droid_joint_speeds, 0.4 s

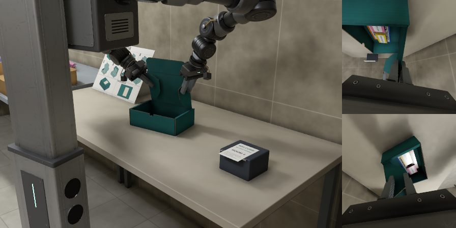R joints 81 33 -112 104 -40 -9 78, 497 -123 956, 10 42 -90, -97 24 0, 26. L joints 47 35 -68 85 -42 8 24, 535 77 946, 12 -82 -56, 97 -2 23, 7. Torso joints 889. Base. Camera -715 -850 1353, 79 52 -34, 55 -83 0

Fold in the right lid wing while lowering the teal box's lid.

[-0.18, 0.06, -0.11, 0.26, 0.28, -0.60, -0.07, 0.77, -0.35, 0.16, -0.03, 0.35, 0.61, -0.29, -0.70, 1.00, 0.001, 0.000, 0.000, 0.000]
